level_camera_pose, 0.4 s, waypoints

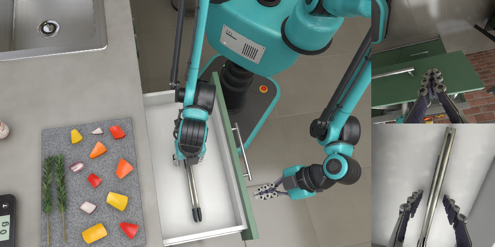R 44 950 267, 0 100 0, 98 0 18, 55. L 258 900 151, -57 82 -10, 18 0 -98, 0. Camera 1741, 4 92 39, 100 -4 0
R511737317500600500598500518055 L565725288443582490518500402000

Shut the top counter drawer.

R511716317500600500598500518055 L562725287
